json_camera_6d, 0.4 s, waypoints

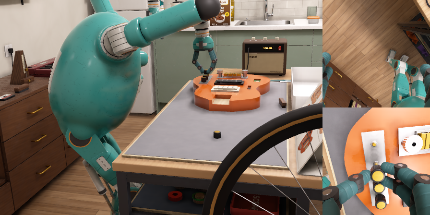R 193 -164 1791, 13 94 31, 94 -2 -34, 12, tips 0 -15 145, 12 15 146, -12 13 147. L -34 -389 2219, 5 96 29, 50 23 -84, 126, tips 0 75 145, 12 -74 147, -12 -74 147. Base. Camera 1324, -4 -96 -29
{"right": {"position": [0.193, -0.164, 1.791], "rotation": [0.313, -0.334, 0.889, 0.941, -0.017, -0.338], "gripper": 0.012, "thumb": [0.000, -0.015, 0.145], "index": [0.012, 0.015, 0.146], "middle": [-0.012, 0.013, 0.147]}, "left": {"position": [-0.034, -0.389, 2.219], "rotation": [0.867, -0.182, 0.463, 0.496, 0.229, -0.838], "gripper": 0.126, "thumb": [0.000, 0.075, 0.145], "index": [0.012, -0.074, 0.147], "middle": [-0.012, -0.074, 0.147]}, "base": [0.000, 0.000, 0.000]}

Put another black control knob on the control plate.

{"right": {"position": [0.195, -0.161, 1.797], "rotation": [0.268, -0.335, 0.903, 0.956, -0.025, -0.293], "gripper": 0.000, "thumb": [0.000, -0.006, 0.142], "index": [0.012, 0.007, 0.144], "middle": [-0.012, 0.006, 0.144]}, "left": {"position": [-0.034, -0.389, 2.219], "rotation": [0.868, -0.182, 0.462, 0.494, 0.228, -0.839], "gripper": 0.126, "thumb": [0.000, 0.075, 0.145], "index": [0.012, -0.074, 0.147], "middle": [-0.012, -0.074, 0.147]}, "base": [0.000, 0.000, 0.000]}
